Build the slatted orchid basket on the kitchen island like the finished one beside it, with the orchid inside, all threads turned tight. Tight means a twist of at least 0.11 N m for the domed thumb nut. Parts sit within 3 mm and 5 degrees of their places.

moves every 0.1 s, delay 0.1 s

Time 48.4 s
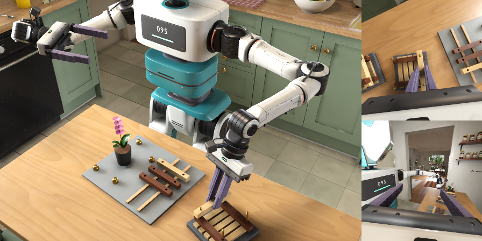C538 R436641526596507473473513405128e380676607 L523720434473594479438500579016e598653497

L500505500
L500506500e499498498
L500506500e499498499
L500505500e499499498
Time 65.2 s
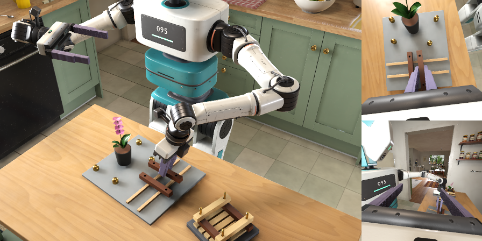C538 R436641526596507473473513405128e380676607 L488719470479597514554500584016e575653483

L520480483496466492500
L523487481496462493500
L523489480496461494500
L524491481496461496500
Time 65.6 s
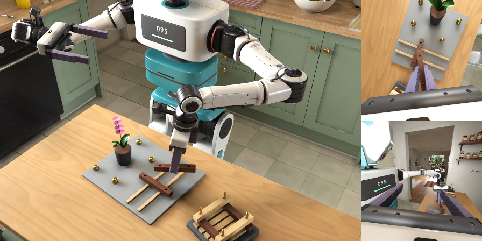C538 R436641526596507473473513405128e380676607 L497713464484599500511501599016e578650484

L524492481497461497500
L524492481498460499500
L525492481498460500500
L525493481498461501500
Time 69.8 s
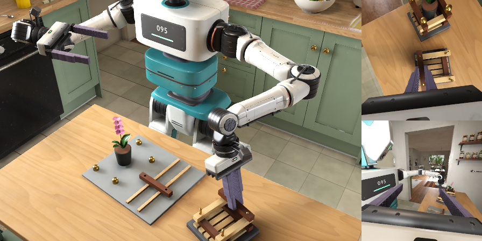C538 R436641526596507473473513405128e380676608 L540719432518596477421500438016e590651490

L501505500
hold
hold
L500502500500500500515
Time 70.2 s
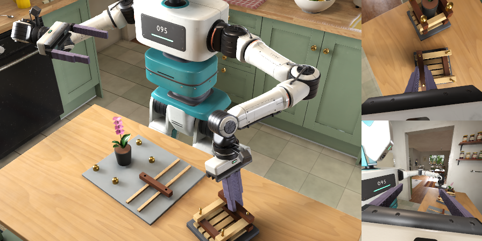C538 R436641526596507473473513405128e380676608 L540720432518596477421500438016e590651490

hold
hold
hold
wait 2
L500499500
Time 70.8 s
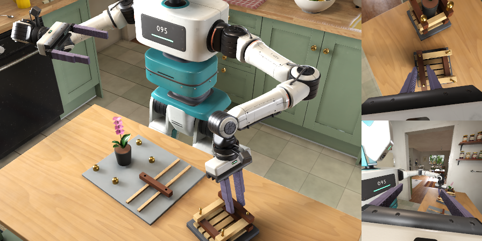C538 R436641526596507473473513405128e380676608 L540720432518596477421500438031e590651490

L499494501
L497486503
L492475507500500501503
L485466512500500502500
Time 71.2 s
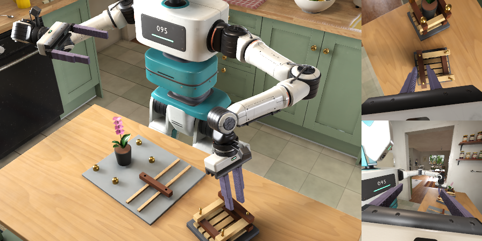C538 R436641526596507473473513405128e380676608 L538714434517596477421499438031e590650490

L471469518499499505500
L455479523497497509500
L446490527498496511500e485493492
L444496528499496510500
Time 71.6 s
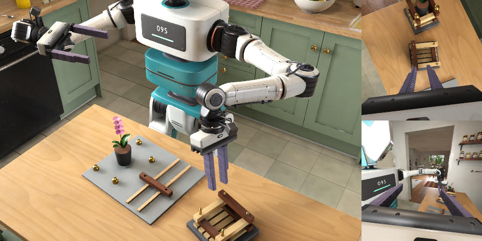C538 R436641526596507473473513405128e380676608 L524705441509596474424490436034e587649489

L444499528500496507500
L444501529501496505500
L446502529502495501500
L448503529503494497500
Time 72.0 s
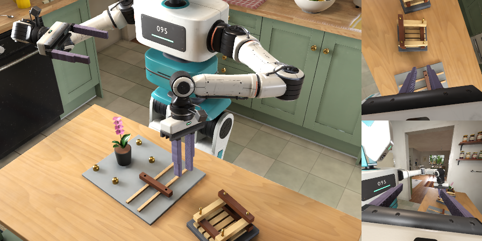C538 R436641526596507473473513405128e380676607 L497704455502597475430484431034e569647481

L451506528504494493500
L456510526503494488500e429497494
L469518519502495488500e440499500
L483526509501497492500e463506502
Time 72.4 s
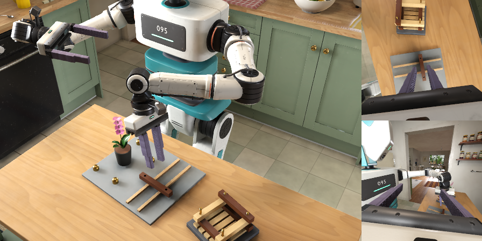C538 R436641526596507473473513405128e380676607 L478709466519596480435497424034e541646478

L496525501501499496500e485511501
L501519498
L502512498
L501504499500500501500
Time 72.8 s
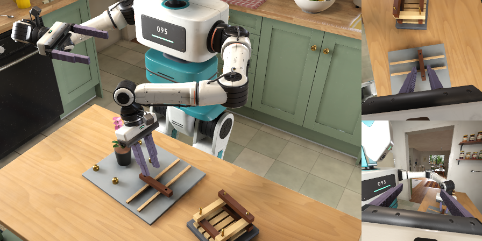C538 R436641526596507473473513405128e380676607 L477718466523596481436500423034e537650478

hold
hold
hold
L501505499
L502510499
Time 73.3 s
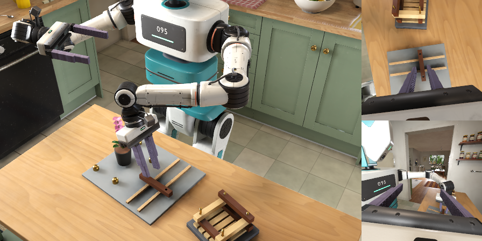C538 R436641526596507473473513405128e380676607 L478718466522596481436500423034e538650478

L504516498
L504520497
L504521496
L504518496
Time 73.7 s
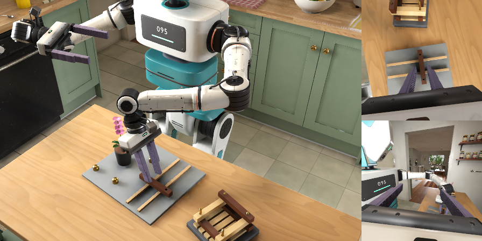C538 R436641526596507473473513405128e380676607 L479725465522596481436500423034e539654478

L503514497
L503510498
L501505499
hold
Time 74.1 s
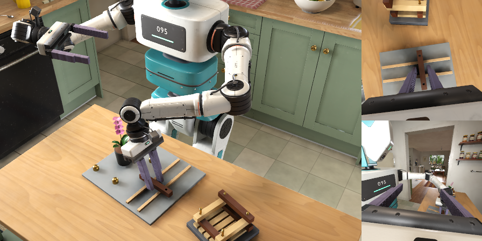C538 R436641526596507473473513405128e380676607 L481731464522596481436500423034e540656478

hold
L500500500500500500465
hold
hold
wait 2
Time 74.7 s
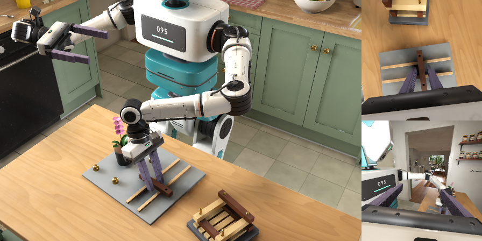C538 R436641526596507473473513405128e380676607 L480731463522596481436500423017e540656478

hold
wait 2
L500491500
L501481499
L504468495500501502500
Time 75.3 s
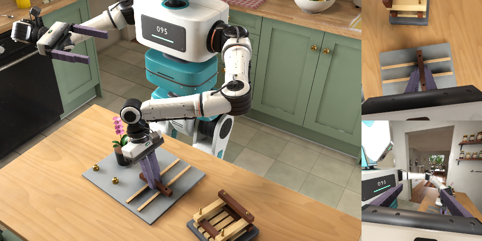C538 R436641526596507473473513405128e380676607 L480728463522596481436500423016e540654478

L510460487499502505500
L520463474498504508500
L531472462498507510500
L537479455498507508500
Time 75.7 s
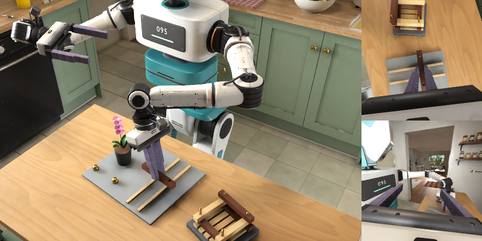C538 R436641526596507473473513405128e380676607 L487713455512597478432492427016e557649478

L540482453497506503500e541494508
L541485453498506499500e528494507
L542486454499506496500e517493505
L542489456500505493500
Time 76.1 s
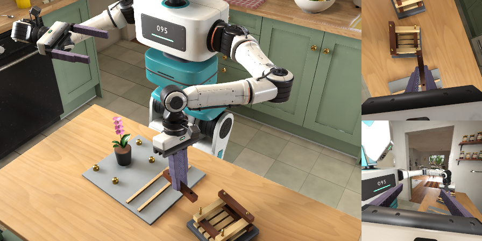C538 R436641526596507473473513405128e380676608 L502706438506597476427487433016e568647481

L539494459501504491500
L531505468501503491500
L522516478501502493500
L511520489
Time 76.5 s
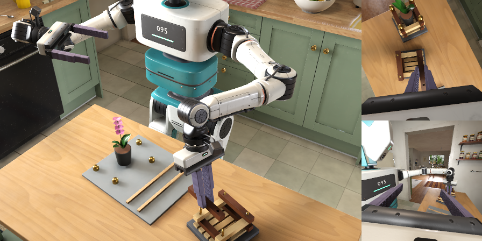C538 R436641526596507473473513405128e380676608 L520705420516596477422498438016e568646481

L503516496
L500509500
hold
hold
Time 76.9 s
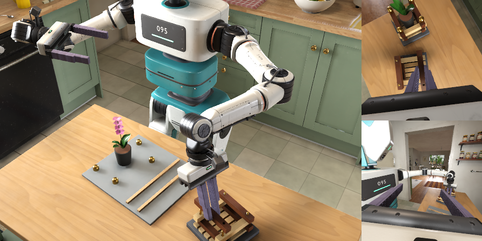C538 R436641526596507473473513405128e380676608 L522711418518596477421500438016e568648480

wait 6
L500501500
L500502500
L500503500
L500503500
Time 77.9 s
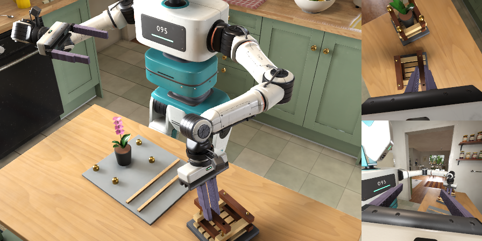C538 R436641526596507473473513405128e380676608 L522712418518596477421500438016e568648480

L500503500
L500504500
L500505500
L500506500
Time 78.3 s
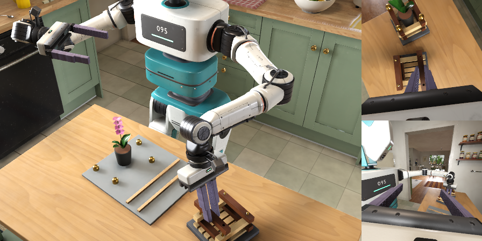C538 R436641526596507473473513405128e380676608 L522714418518596477421500438016e568649480

L500506500
L500505500
L500505500
L500506500
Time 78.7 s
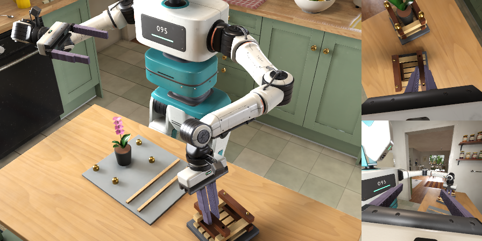C538 R436641526596507473473513405128e380676608 L522716418518596477421500438016e568650480

L500506500
L500506500
L500505500
L500505500
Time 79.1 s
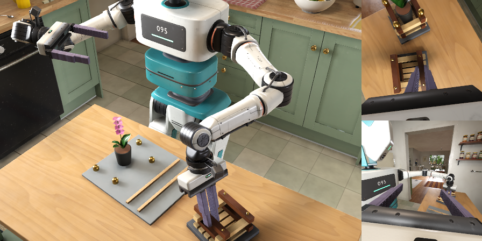C538 R436641526596507473473513405128e380676608 L522719418518596477421500438016e568651480

L500505500
L500504500
hold
hold
L500500500
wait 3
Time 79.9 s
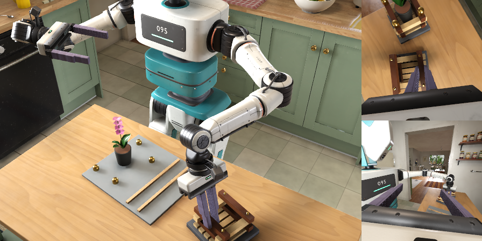C538 R436641526596507473473513405128e380676608 L522720418518596477421500438016e568651480

L500500500500500500515
hold
hold
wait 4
L499494502
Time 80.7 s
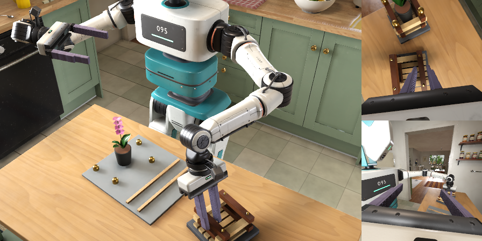C538 R436641526596507473473513405128e380676608 L522720418518596477421500438031e568651480

L497487504501500500504
L491475509500501502500
L482466514499503504500
L468471522498505508500
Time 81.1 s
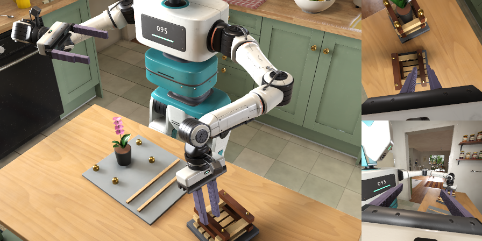C538 R436641526596507473473513405128e380676608 L519712421515596477421498439031e569648481

L453483529498508513500
L445493533498510514500
L444498534498510512500
L445501535499509509500e486499496
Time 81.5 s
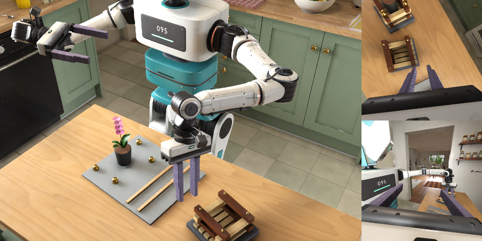C538 R436641526596507473473513405128e380676608 L502705431498596473416484448035e571648481

L446503535501509506500
L447503536502509503500
L448504537504509500500
L449505537506508497500
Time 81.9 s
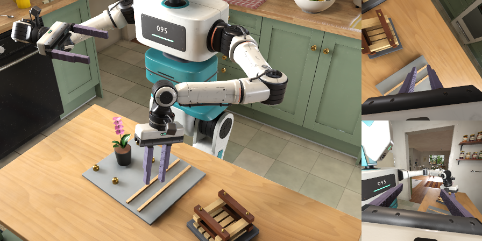C538 R436641526596507473473513405128e380676608 L475706449485596475411476461035e556648478

L450507537508508495500
L453511536511508492500
L457515534513507490500
L469521526511506491500
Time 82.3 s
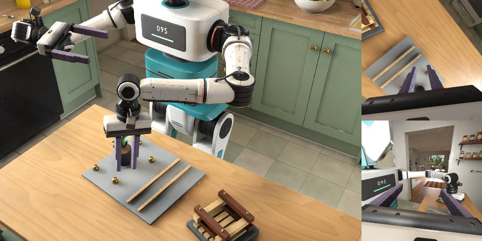C538 R436641526596507473473513405128e380676608 L454710464493599490405490470035e530649479

L481526517507504495500
L492525507504502498500
L498519502
L500511500
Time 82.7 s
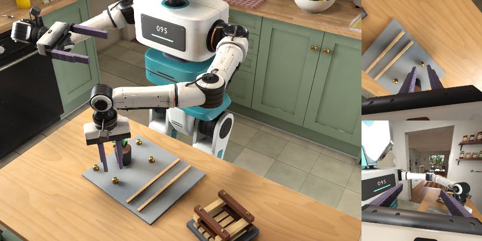C538 R436641526596507473473513405128e380676608 L447720470501600501403501474035e520654482

hold
hold
hold
hold
hold
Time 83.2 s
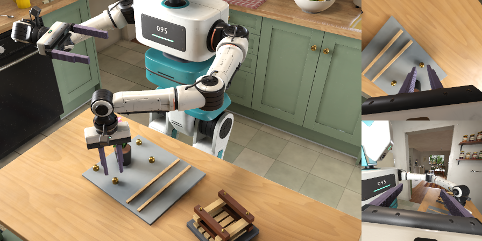C538 R436641526596507473473513405128e380676608 L447722470500600500403500474035e521654482

hold
L500507500
L500515500
L500521500
L500523500
